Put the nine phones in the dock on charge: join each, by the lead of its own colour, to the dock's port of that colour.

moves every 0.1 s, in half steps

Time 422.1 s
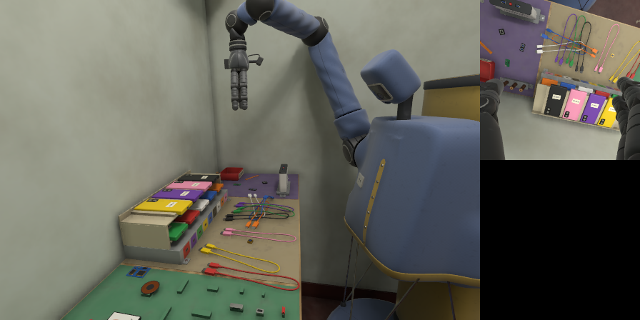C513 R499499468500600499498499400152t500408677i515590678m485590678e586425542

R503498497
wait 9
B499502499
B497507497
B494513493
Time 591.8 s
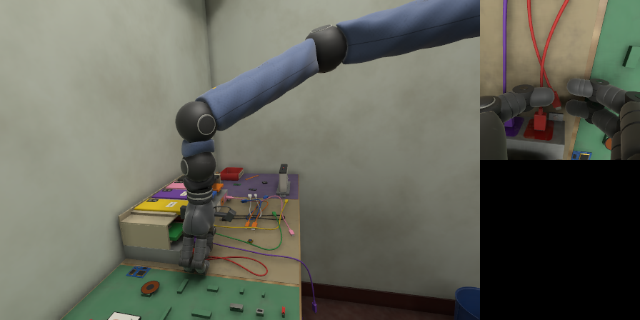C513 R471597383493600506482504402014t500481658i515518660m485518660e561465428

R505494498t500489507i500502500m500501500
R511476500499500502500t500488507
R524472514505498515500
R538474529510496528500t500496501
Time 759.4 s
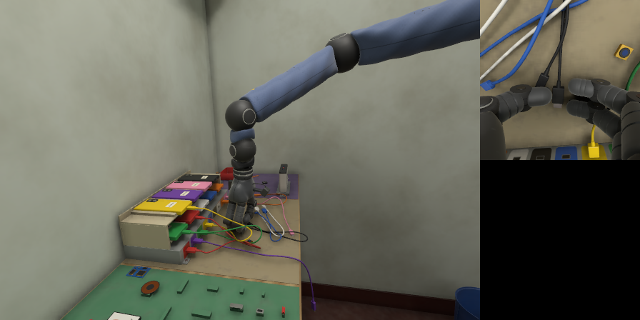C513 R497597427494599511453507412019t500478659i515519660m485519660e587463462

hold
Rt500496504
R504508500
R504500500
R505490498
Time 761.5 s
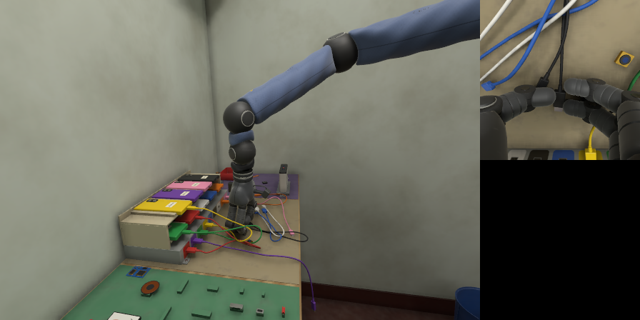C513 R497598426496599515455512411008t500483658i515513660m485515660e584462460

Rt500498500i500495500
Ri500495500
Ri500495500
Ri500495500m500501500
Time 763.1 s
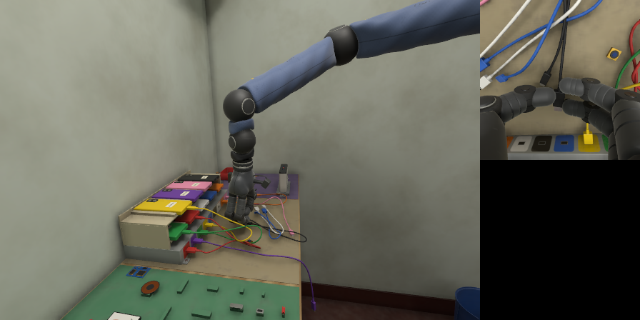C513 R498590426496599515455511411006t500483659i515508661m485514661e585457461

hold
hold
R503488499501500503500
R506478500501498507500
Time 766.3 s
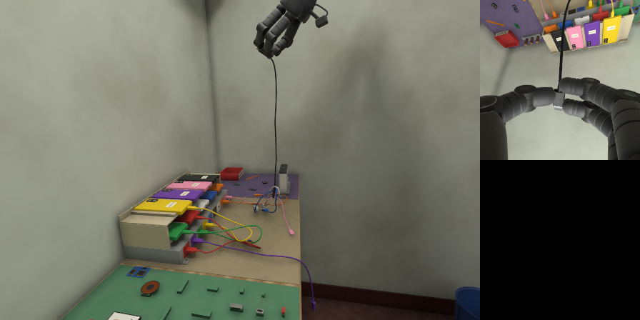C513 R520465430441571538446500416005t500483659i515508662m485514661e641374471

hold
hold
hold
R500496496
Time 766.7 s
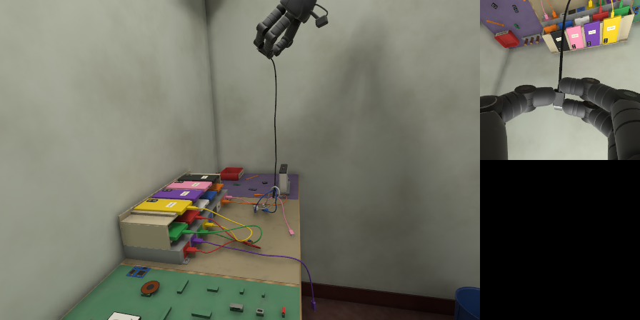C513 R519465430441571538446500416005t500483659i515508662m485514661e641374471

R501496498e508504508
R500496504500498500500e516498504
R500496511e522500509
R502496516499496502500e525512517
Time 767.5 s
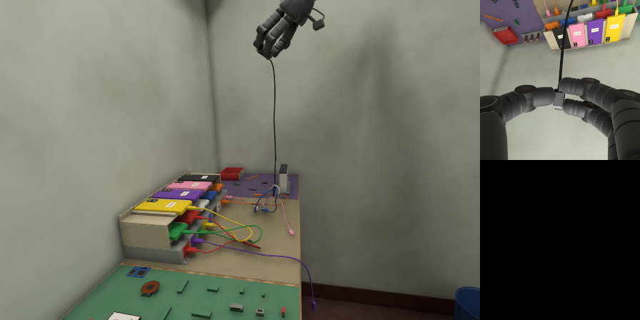C513 R519465437439571535450500414005t500483659i515508662m485514661e648376475

R499494517502496501500
R500494520502496501500
R500496520500496500500
R500496520500496500500
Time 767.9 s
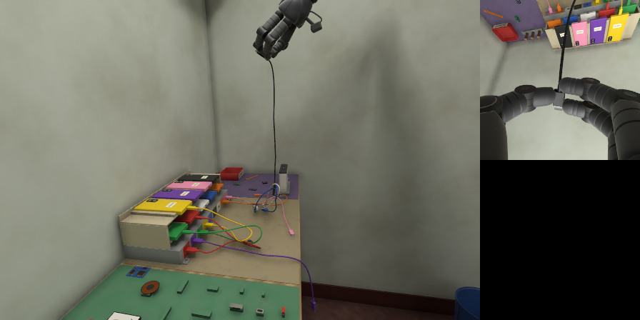C513 R519464442438571534452500412005t500483659i515508662m485514661e653379478

R500494515
R500494511500498500500
R500496504
hold
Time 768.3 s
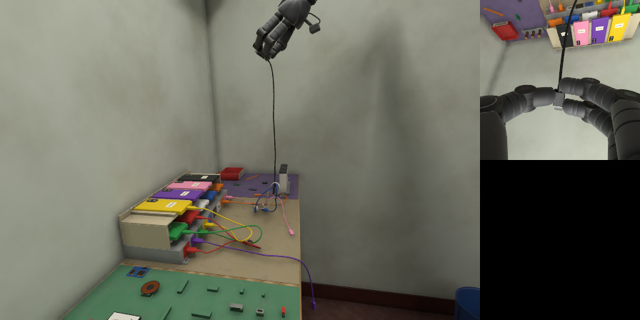C513 R519464445438571533454500411005t500483659i515508662m485514661e656382480

hold
hold
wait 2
R503496497
hold
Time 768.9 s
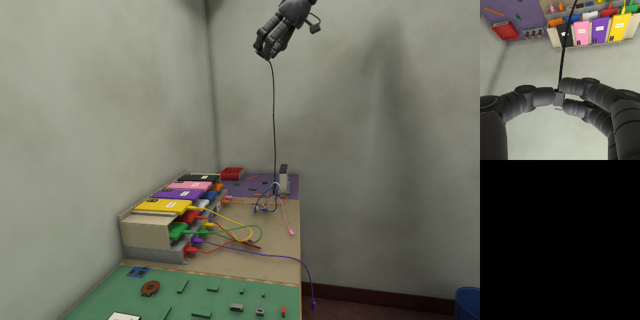C513 R519464445438571533454500411005t500483659i515508662m485514661e656382481

hold
hold
R504490491500474500500e552532530
R509486489500448500500e597566553
R516482492497436501500i500492495m500492496e610586559
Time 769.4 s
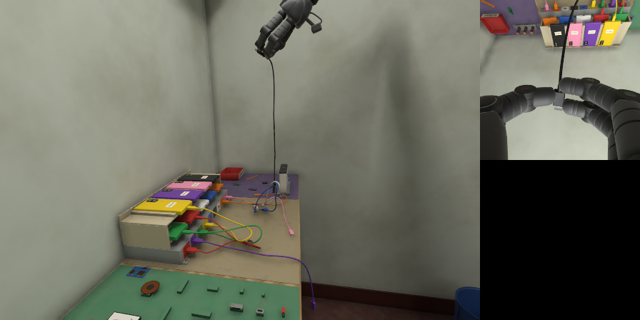C513 R520463444433571521471501404005t500483659i515508662m485514661e666387485

R515482489497426501500t500509495m500491496e602588551
R511478485499420502500t500510494i500491494m500491495e584562533
R508478482497414501500e558550522
R506478481497414501500e524540516
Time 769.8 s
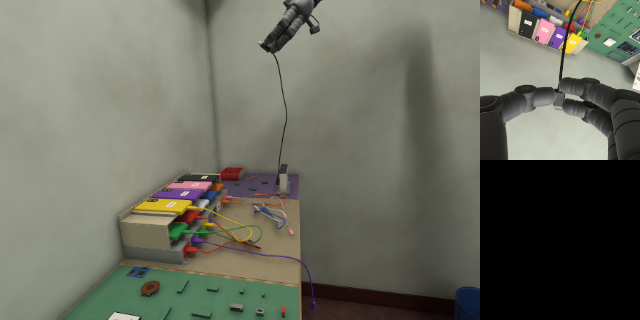C513 R522459441433571481528500404005t500483659i515508662m485514661e682400492

R506480485497422501500e497522507
R506484490497438501500
R506488492497464501500
hold
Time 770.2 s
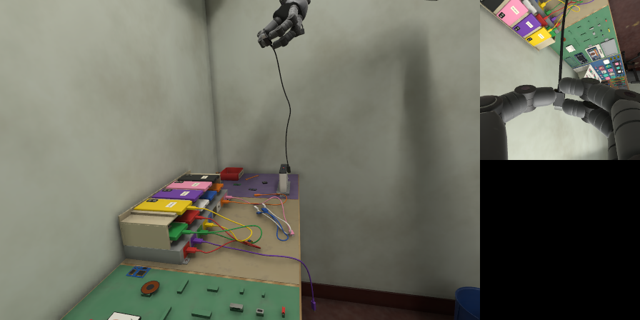C513 R524457439448571453567500426005t500483659i515508662m485514661e680402493

R502496494500498500500t500509495i500492495m500492496
R502496494t500508496i500493496
hold
hold
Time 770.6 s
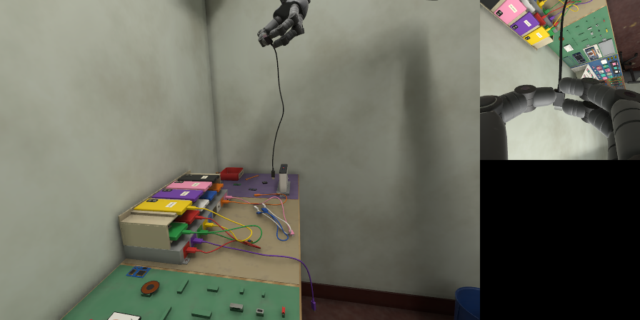C513 R524456438448571452568500426005t500483660i515508662m485514661e680402493

hold
hold
hold
hold
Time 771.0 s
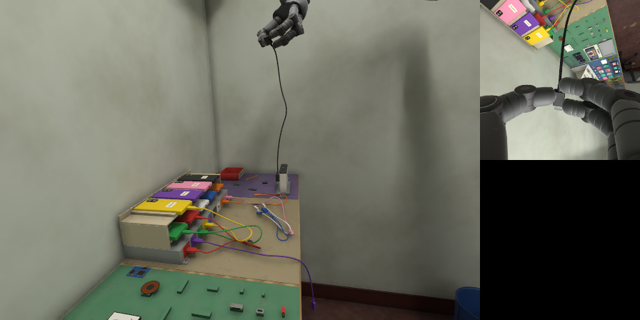C513 R524456438448571452568500426005t500483660i515508662m485514661e680402493

hold
hold
hold
hold
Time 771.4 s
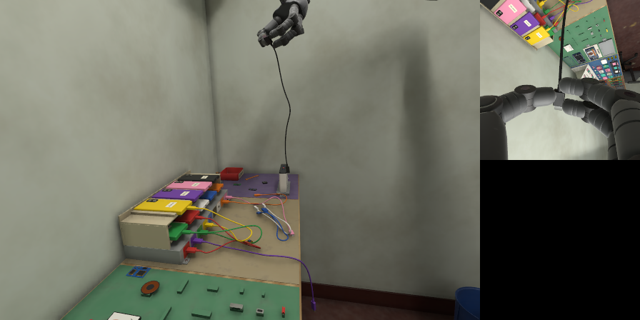C513 R524456438448571452568500426005t500483660i515508662m485514661e680402493

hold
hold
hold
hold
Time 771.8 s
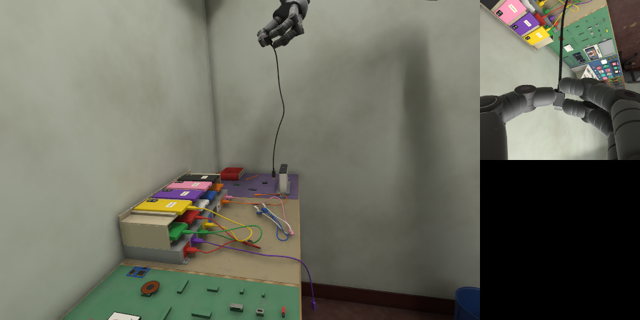C513 R524456438448571452568500426005t500483660i515508662m485514661e680402493

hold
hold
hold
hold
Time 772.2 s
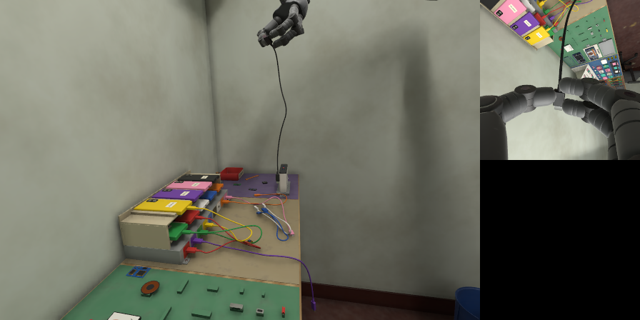C513 R524456438448571452568500426005t500483660i515508662m485514661e680402493

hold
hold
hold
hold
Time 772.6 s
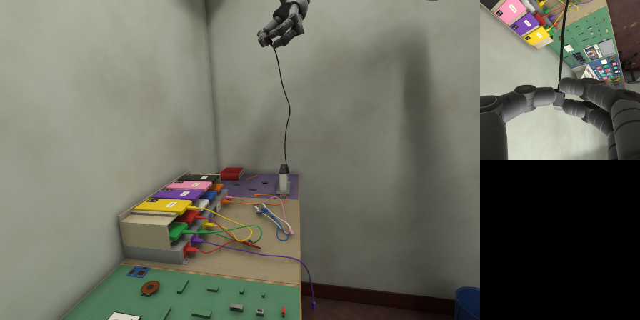C513 R524456438448571452568500426005t500483660i515508662m485514661e680402493

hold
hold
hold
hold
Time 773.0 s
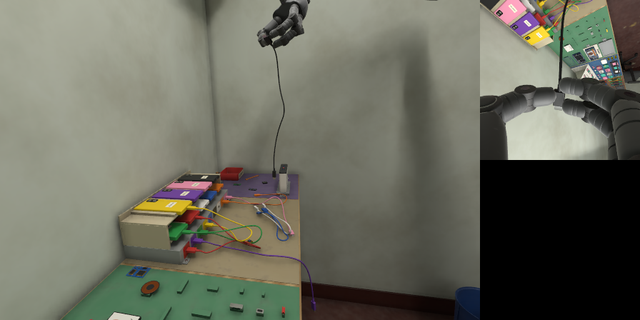C513 R524456438448571452568500426005t500483660i515508662m485514661e680402493

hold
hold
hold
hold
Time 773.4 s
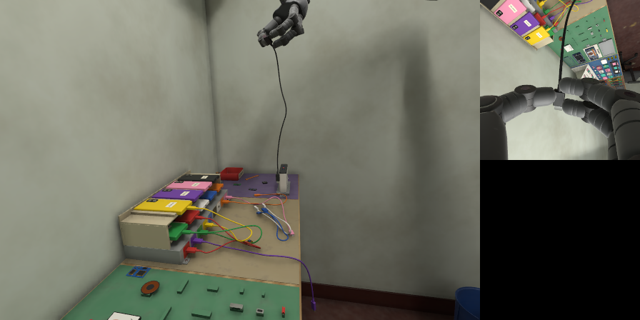C513 R524456438448571452568500426005t500483660i515508662m485514661e680402493

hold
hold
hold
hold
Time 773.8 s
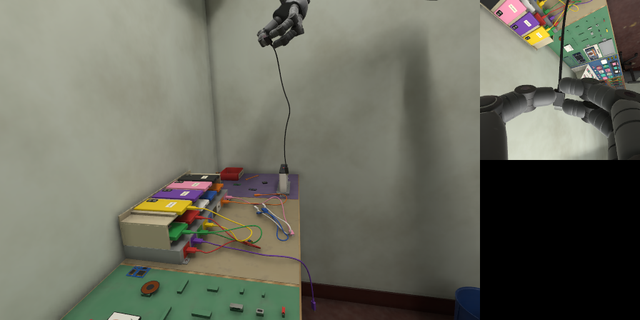C513 R524456438448571452568500426005t500483660i515508662m485514661e680402493

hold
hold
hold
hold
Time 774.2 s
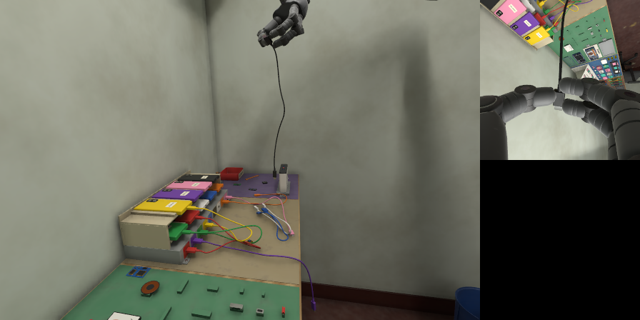C513 R524456438448571452568500426005t500483660i515508662m485514661e680402493

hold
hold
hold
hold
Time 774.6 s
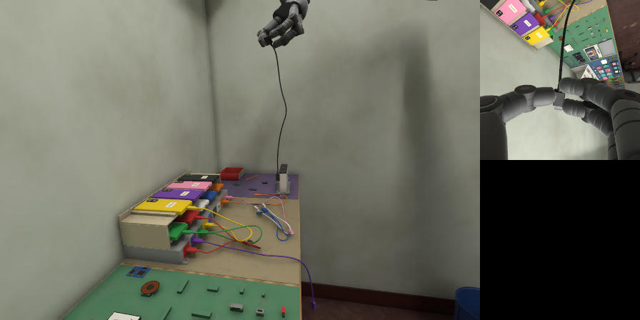C513 R524456438448571452568500426005t500483660i515508662m485514661e680402493

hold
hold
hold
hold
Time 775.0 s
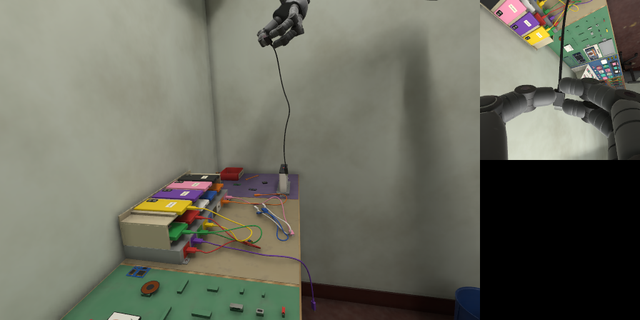C513 R524456438448571452568500426005t500483660i515508662m485514661e680402493

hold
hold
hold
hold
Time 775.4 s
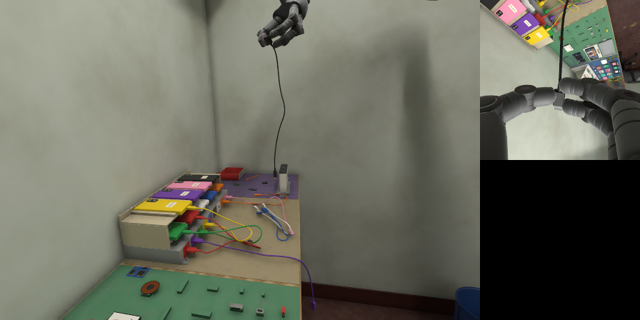C513 R524456438448571452568500426005t500483660i515508662m485514661e680402493

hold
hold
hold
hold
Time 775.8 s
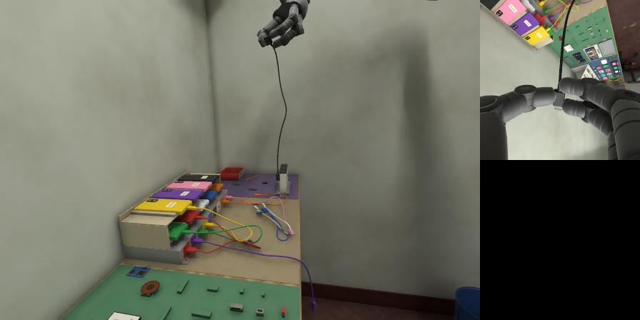C513 R524456438448571452568500426005t500483660i515508662m485514661e680402493

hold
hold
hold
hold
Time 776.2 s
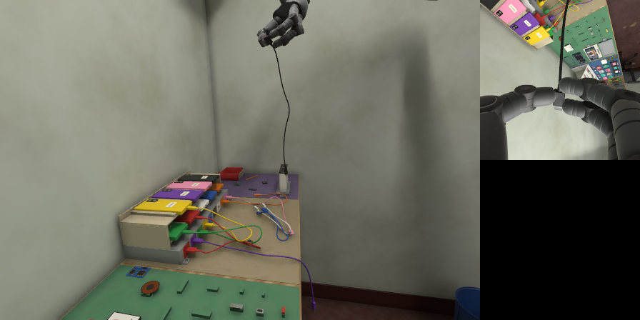C513 R524456438448571452568500426005t500483660i515508662m485514661e680402493

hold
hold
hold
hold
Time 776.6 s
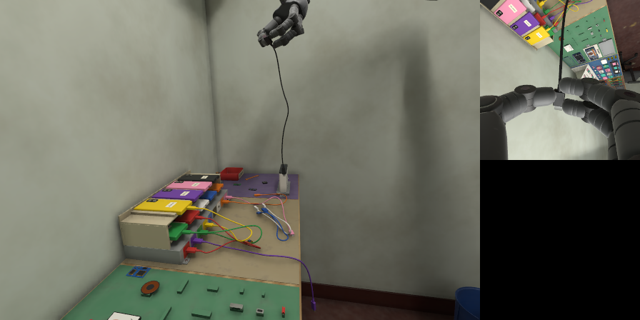C513 R524456438448571452568500426005t500483660i515508662m485514661e680402493

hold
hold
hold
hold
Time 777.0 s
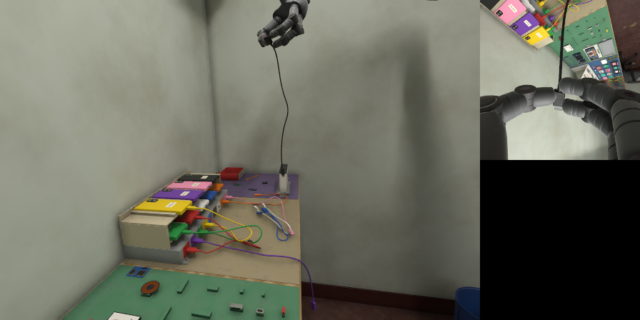C513 R524456438448571452568500426005t500483660i515508662m485514661e680402493

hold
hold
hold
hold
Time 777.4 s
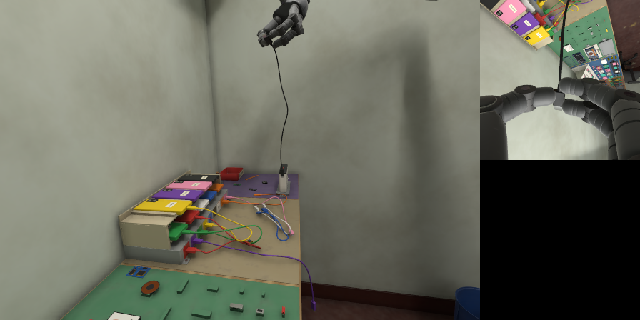C513 R524456438448571452568500426005t500483660i515508662m485514661e680402493

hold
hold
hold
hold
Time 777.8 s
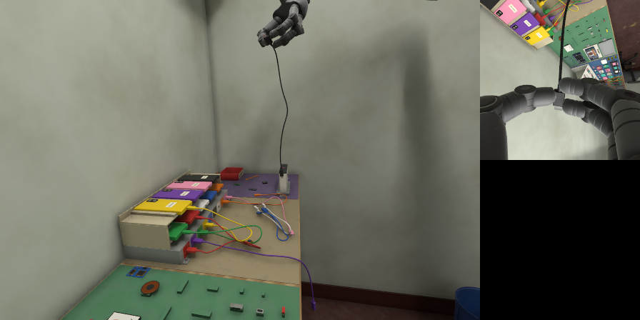C513 R524456438448571452568500426005t500483660i515508662m485514661e680402493

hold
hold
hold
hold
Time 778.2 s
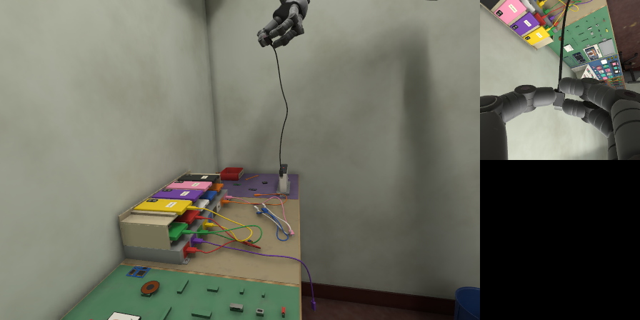C513 R524456438448571452568500426005t500483660i515508662m485514661e680402493

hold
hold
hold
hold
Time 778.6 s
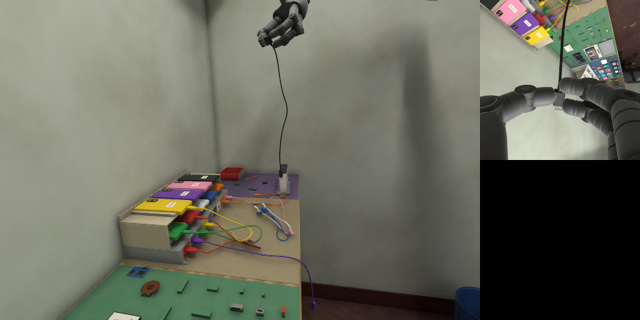C513 R524456438448571452568500426005t500483660i515508662m485514661e680402493

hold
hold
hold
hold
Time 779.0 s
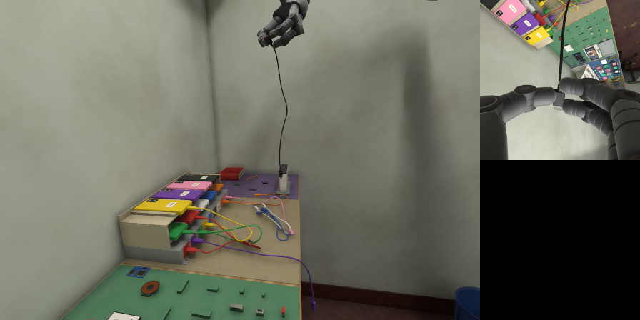C513 R524456438448571452568500426005t500483660i515508662m485514661e680402493

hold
R500500489500506500500
R500504478500514500500
R499510467502522501500
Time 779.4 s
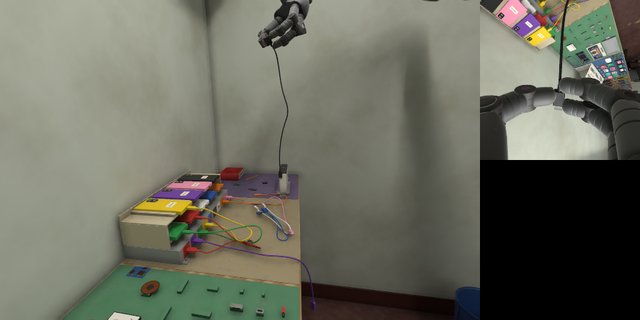C513 R523457436445571456562500422005t500483660i515508662m485514661e680402493

R497512460502530501500
R495516448500538500500e494492498
R495520439501546498500t500509495i500492495
R491524427503554499500t500508495
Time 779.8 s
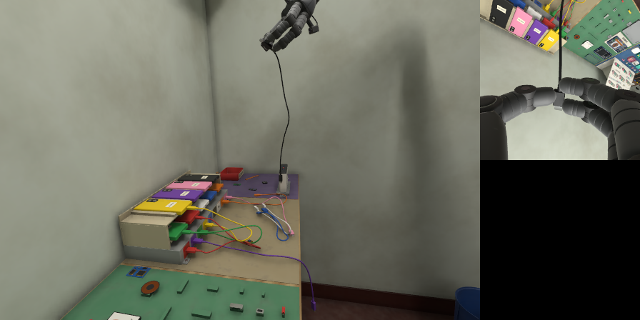C513 R521462425434571476534499406005t500483660i515508662m485514661e677399492

R489528422502560501500t500509495
R492524432502554501500t500510494i500491494m500491495
R493518443501544498500
R495516448501542498500
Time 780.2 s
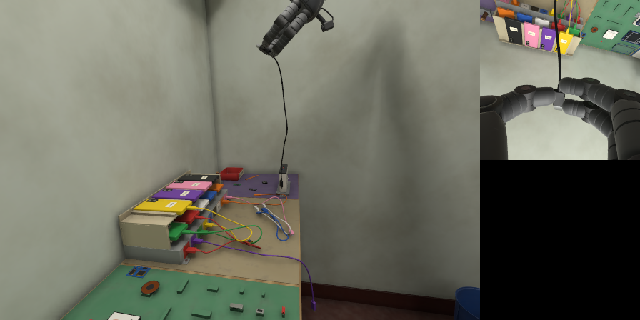C513 R519468412430572502496499400005t500483659i515508662m485514661e658387484

R494518448502542501500
R494516448502540501500
R493514449501538498500
R493514454501536498500
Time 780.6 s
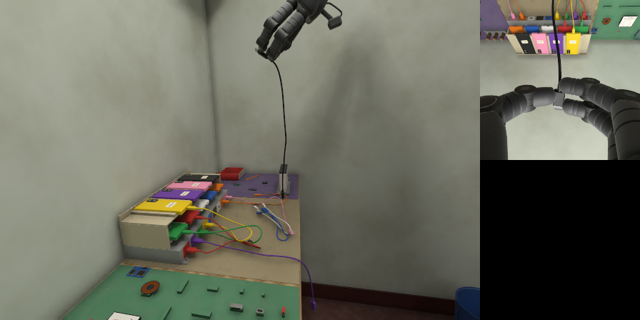C513 R517472402434572522468499405005t500483659i515508662m485514661e634372466

R493516454503536499500
R493516454503538499500e399452384
R493514454501538498500e406460381
R494514452501538498500
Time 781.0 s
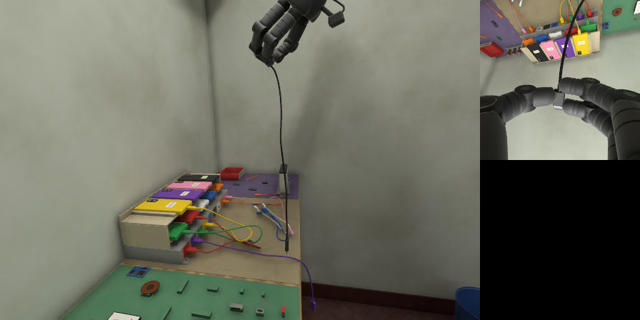C513 R515476392443572540443500418005t500483659i515508662m485514661e612361442

R492516451500538500500
R491520449500542500500
R489518448503544499500e418500375
R490516450503538499500e439492375
